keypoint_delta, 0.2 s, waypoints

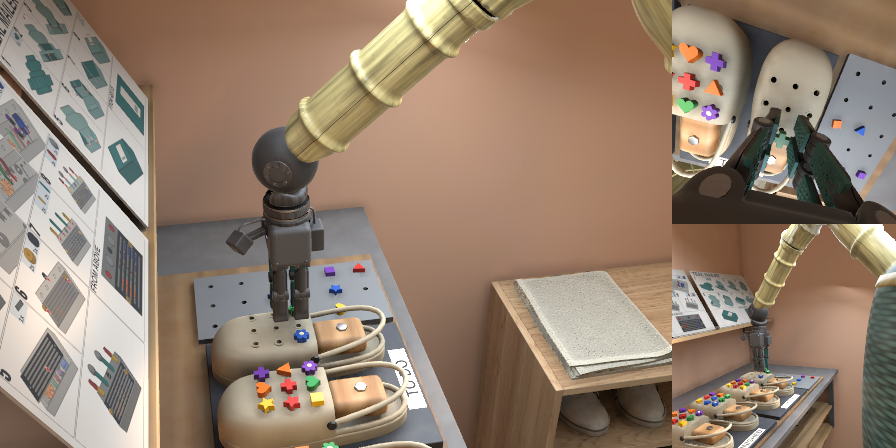R -66 731 973, 0 100 0, -19 0 98, 20. Camera 870, 0 52 85, 100 0 0

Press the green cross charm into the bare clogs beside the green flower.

R500500500499500505501500494
